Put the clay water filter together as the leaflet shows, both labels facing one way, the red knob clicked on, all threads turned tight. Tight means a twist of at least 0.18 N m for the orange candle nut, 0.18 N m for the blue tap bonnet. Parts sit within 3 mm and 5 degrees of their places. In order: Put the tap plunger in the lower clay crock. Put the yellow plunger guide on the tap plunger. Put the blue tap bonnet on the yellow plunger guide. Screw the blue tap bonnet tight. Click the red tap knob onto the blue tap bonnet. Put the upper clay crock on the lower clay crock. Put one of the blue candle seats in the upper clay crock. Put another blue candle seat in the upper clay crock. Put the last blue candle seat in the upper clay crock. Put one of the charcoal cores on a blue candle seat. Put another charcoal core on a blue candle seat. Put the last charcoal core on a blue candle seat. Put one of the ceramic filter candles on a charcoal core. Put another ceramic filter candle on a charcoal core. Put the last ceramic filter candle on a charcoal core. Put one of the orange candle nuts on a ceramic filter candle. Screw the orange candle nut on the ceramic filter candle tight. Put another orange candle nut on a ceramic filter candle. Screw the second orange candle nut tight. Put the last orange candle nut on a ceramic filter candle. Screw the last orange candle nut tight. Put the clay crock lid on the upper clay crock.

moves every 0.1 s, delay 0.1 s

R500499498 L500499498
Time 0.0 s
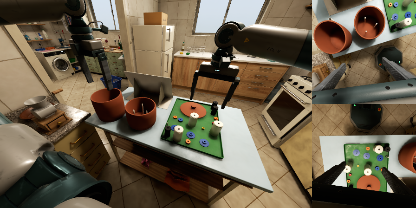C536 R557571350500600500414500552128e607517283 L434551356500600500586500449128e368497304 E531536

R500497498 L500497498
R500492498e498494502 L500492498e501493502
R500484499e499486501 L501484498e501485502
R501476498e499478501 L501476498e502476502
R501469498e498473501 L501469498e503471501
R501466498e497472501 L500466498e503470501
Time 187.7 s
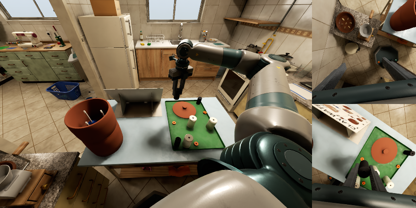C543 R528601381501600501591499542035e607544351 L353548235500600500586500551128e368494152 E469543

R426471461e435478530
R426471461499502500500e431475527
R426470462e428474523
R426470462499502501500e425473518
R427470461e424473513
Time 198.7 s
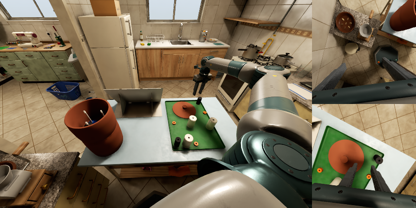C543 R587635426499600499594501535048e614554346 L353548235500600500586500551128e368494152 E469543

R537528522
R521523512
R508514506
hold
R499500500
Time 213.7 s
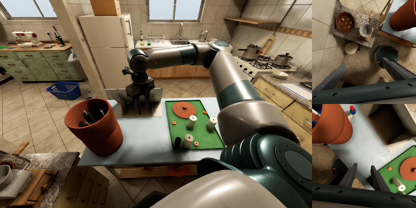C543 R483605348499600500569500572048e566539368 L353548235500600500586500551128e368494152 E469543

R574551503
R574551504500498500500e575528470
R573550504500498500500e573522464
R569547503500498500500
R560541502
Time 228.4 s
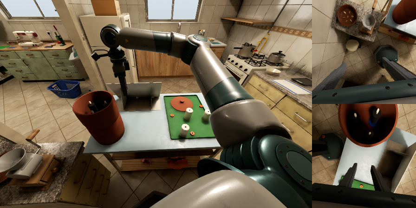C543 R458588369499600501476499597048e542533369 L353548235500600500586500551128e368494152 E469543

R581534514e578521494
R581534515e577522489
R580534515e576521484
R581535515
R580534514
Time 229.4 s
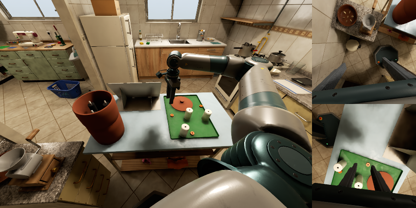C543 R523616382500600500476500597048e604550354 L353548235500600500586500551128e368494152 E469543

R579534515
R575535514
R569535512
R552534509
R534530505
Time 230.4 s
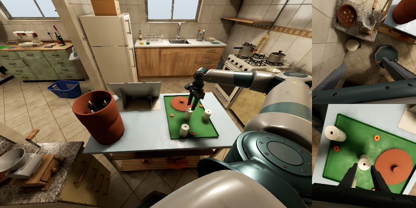C543 R564639390500600500476500597048e626556334 L353548235500600500586500551128e368494152 E469543

hold
hold
R499499499
R498499499
hold
hold
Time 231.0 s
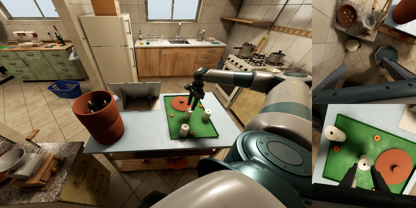C543 R563639390500600500476500597048e626556335 L353548235500600500586500551128e368494152 E469543

hold
R500509499500500500516e498499503
R499519499e495500506
R500530499
R500535500
R501533499
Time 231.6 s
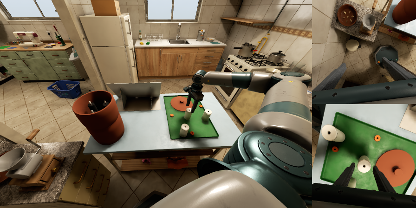C543 R563645390500600500476500597064e625556336 L353548235500600500586500551128e368494152 E469543

R500527498
R500519499
R500514499
R500508499
hold
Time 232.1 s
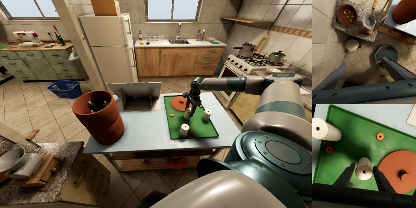C543 R563656390500600500476500597064e623558338 L353548235500600500586500551128e368494152 E469543

hold
hold
R501499499500500500460
R501499499500500500460
R500499499500500500460
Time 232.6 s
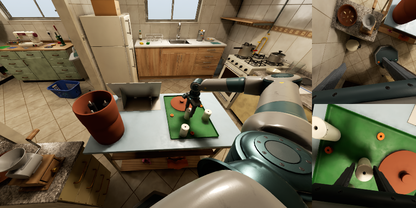C543 R563657390500600500476500597050e623559338 L353548235500600500586500551128e368494152 E469543

R500499499500500500490
R500499499500500500490
R500499499500500500490
R500498499
R500490499
R500480499
R498462499
R493447498
R478438495
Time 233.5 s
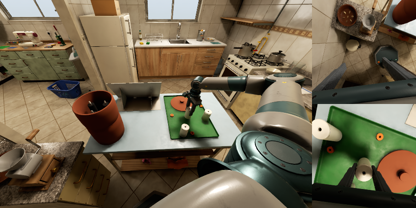C543 R563652390500600500476500597050e624557337 L353548235500600500586500551128e368494152 E469543

R461437491500499500500
R444442488
R433447486500498500500e466489533
R429451485e458487535
R428452484500498500500e453484537
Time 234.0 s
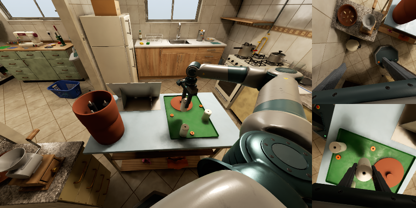C543 R547628387500600500475500597050e619554342 L353548235500600500586500551128e368494152 E469543

R428453484500498500500e448484537
R428452484500498500500e443481536
R428453484500498500500e439480534
R428453484500498501500e438477530
R428453484499497501500
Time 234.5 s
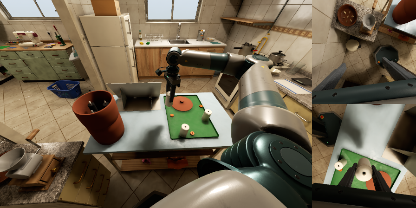C543 R517608381500600500472500596050e598546357 L353548235500600500586500551128e368494152 E469543

R428453484
R429453484500498500500
R429453484500498500500
R429452484501498500500
R428453484500498501500e426469504
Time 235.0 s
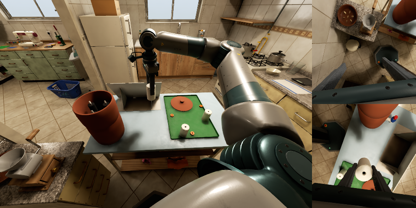C543 R487589375500600500469501595050e570536366 L353548235500600500586500551128e368494152 E469543

R427456484501498501500e424469499
R426459484500498501500e423470494
R424465483501498501500e422466487
R421471483501498501500e421467481
R419480483501498501500e419475477
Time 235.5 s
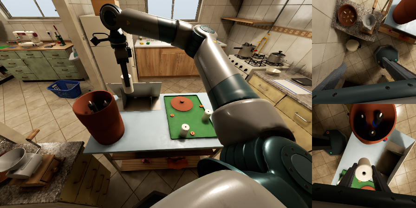C543 R456572369500600499467501594050e539523366 L353548235500600500586500551128e369494152 E469543

R421490483
R436514486501499501500
R455535490501499501500
R477545496
R492539499
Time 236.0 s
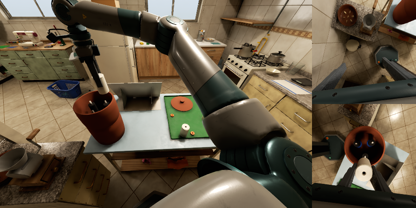C543 R426571363501600500465501594050e510519359 L354549235500600500586500551128e369494152 E469543

R501525500
hold
hold
hold
hold
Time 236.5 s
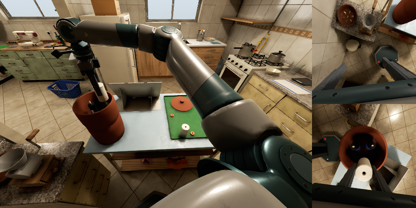C543 R423582362500600500464500593050e508524359 L354548235500600500586500551128e369494152 E469543

hold
hold
hold
R504499501
R504499501
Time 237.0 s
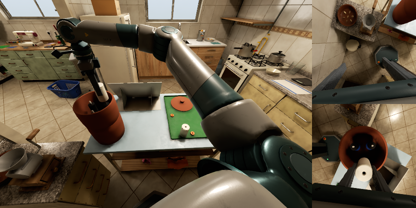C543 R423582362500600500464500593050e508524359 L354548235500600500586500551128e369494152 E469543

hold
hold
hold
R502507499
R502515499
R502521499
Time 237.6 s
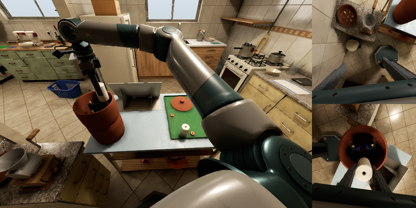C543 R424583363500600500464500593050e509525360 L354548235500600500586500551128e369494152 E469543

R502521500
R502514500
hold
hold
hold
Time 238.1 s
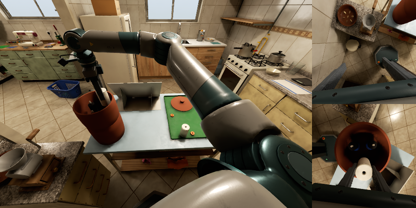C543 R424590363500600500464500593050e510529361 L354548235500600500586500551128e369494152 E469543

R502499499
hold
hold
hold
R501499499
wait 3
R501500498
R501501498
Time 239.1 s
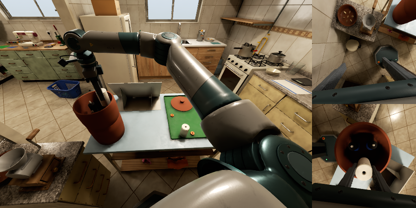C543 R424590363500600500464500593050e509529361 L354548235500600500586500551128e369494152 E469543

R502503498
R502505499
R502506500
hold
hold
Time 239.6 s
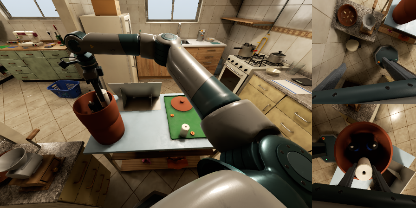C543 R424592362500600500464500593050e509530361 L354548235500600500586500551128e369494152 E469543

hold
hold
R502508499
R502518499
R502530500
R502535500
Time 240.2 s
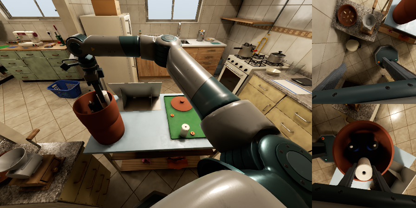C543 R424595362500600500464500593050e509532362 L354548235500600500586500551128e369494152 E469543

R502532500
R502524499
R502517499
R501513499
R501511499
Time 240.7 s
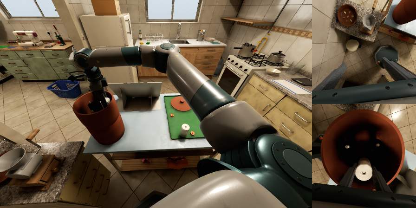C543 R424607362500600500464500593050e510539363 L354548235500600500586500551128e369494152 E469543

R501510499
R502507500
hold
hold
R502499500
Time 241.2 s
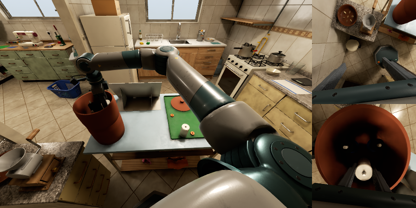C543 R424611363500600500464500593050e509541363 L354548235500600500586500551128e369494152 E469543

hold
hold
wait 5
R502499499500500500510
R502499499500500500508
hold
